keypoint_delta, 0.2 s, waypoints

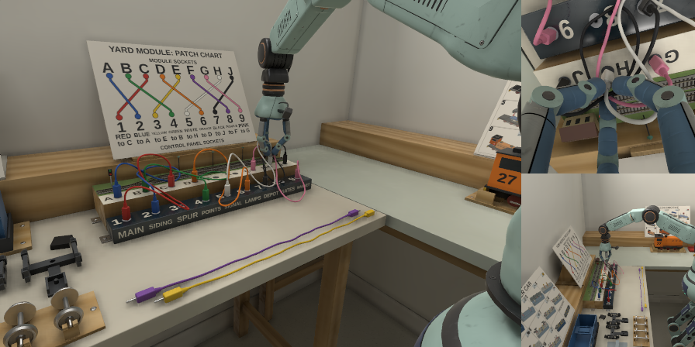R 35 216 830, 0 100 0, -99 0 14, 9, tips 0 -12 146, 12 6 147, -11 6 147. Base. Camera 326, 1 33 94, 100 -4 0

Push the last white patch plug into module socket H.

R500501500491499501509499499t500512494i485491491m517491491 B500500500
